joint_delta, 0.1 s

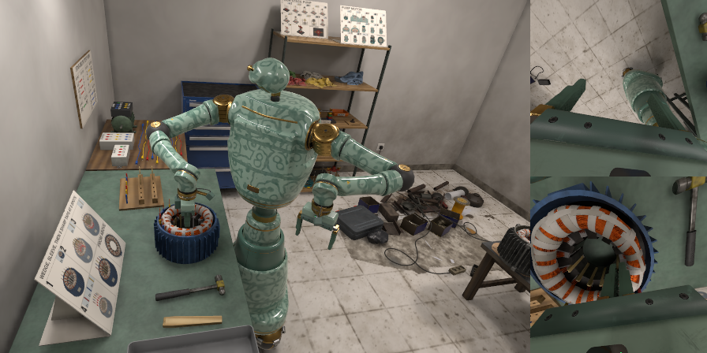R joints 80 28 -93 98 106 -99 -33, 450 -107 954, 0 0 -100, 72 69 0, 4. L joints 64 81 -64 128 119 -109 81, 338 359 1040, 0 -1 -100, 0 -100 1, 110. Torso joints 400. Base. Camera 1245 585 1772, -78 -38 -49, -49 86 11

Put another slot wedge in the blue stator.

R464493497478450529481497 L500499500499500499500500 B500500500
